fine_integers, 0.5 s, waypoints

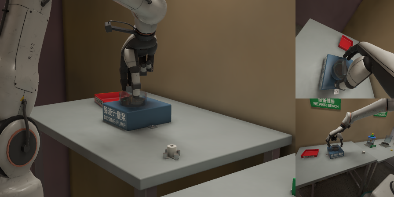R 627 237 112, -1 -1 -100, 52 85 -1, 103, tips 22 4 177, 33 128 178, 9 128 177, -14 57 94, -30 56 85. Camera -326 -796 408, 69 69 -23, 71 -70 0
62727,23680,11154,-8439,-30148,160,10310,2158,380,17671,3346,12818,17791,860,12823,17745,-1402,5721,9370,-3035,5566,8459

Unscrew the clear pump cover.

62881,23713,9748,-8461,-30210,-9,6847,2159,2358,17673,3346,11542,17794,856,11716,17753,-1422,5670,9352,-3024,5508,8418
